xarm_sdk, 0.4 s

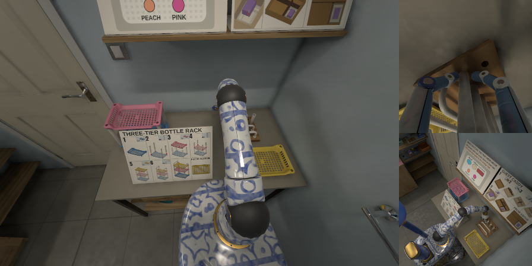R 612 -147 49, -7 -19 -98, 43 -89 14, 28, tips 0 -22 147, 19 11 147, -19 11 147. Base. Camera 14 140 787, 59 -9 -80, -15 -99 0
arm.set_servo_cartesian([612.2, -146.9, 48.9, 171.8, 8.2, 24.3])
arm.set_gripper_position(167)
arm.move_thumb(0.0, -22.3, 146.7)
arm.move_index(18.9, 10.9, 146.9)
arm.move_middle(-18.9, 10.6, 146.9)
base.move(0.0, 0.0, 0.0)

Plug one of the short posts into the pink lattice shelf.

arm.set_servo_cartesian([612.6, -146.7, 47.8, 171.7, 8.0, 24.3])
arm.set_gripper_position(78)
arm.move_thumb(0.0, -16.7, 146.2)
arm.move_index(11.0, 6.2, 147.0)
arm.move_middle(-12.5, 6.8, 147.0)
base.move(-0.1, -0.1, 0.0)
